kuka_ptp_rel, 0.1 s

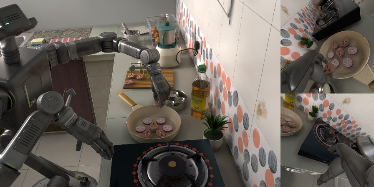R joints 69 59 -40 131 -118 101 -124, 434 -244 985, 0 0 -100, 100 0 0, 96, tips 15 -12 123, 21 106 124, 4 106 125, -13 107 122, -28 104 102. L joints 91 46 -85 83 99 -56 -22, 585 188 888, 0 0 -100, -58 81 0, 20, tips 15 -22 124, 15 -70 125, 6 -43 70, -10 -40 63, -21 -40 56. Torso joints 225. Base. Camera 763 -859 1631, -21 81 -54, 98 20 -7

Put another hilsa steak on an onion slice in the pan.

L: PTP_REL {A1 -0.61, A2 -3.73, A3 0.91, A4 -4.48, A5 1.65, A6 -1.73, A7 -4.87}
L: GRIP(5.1)
